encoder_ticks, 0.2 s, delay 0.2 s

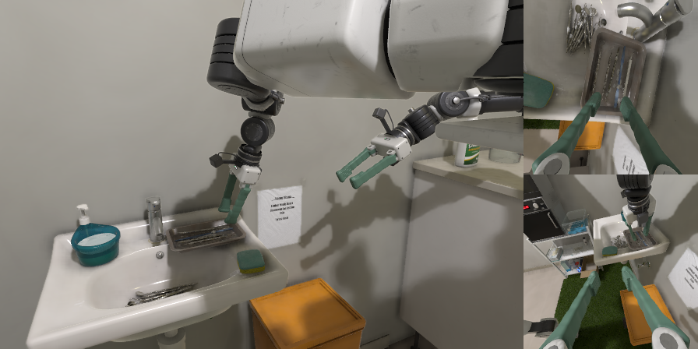R joints 102 24 -85 88 -35 14 -117, 597 95 986, 0 87 -50, 100 0 0, 45. L joints 118 23 -109 58 -74 -12 42, 747 379 879, 22 30 -93, 97 7 25, 40. Torso joints 437. Camera -89 581 1236, 90 -33 -28, -35 -94 -2
3212,2318,1085,3052,1649,2209,717,45,3394,2309,808,2706,1212,1910,2531,40,437

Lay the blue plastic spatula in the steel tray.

3215,2318,1085,3052,1648,2208,718,45,3504,2385,729,2929,1190,1949,2663,40,436
